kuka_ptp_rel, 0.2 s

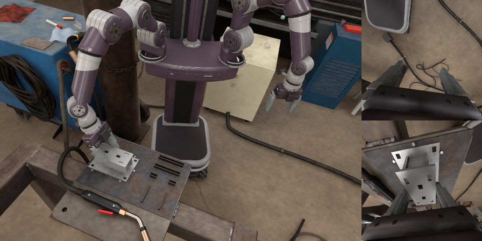R joints 30 42 31 73 39 42 -130, 494 -326 746, 20 38 -90, -93 37 -5, 66. L joints 42 -3 50 104 0 30 -42, 281 385 823, 0 0 -100, 0 100 0, 94. Torso joints 599. Base. Camera 1018 -122 1528, -67 7 -74, 2 100 8

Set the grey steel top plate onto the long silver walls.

R: PTP_REL {A1 0.03, A2 0.70, A3 0.03, A4 -0.55, A5 0.10, A6 -0.12, A7 -0.17}
R: GRIP(55.5)
L: PTP_REL {A1 -0.03, A2 0.00, A3 -0.01, A4 0.00, A5 -0.02, A6 0.01, A7 0.05}
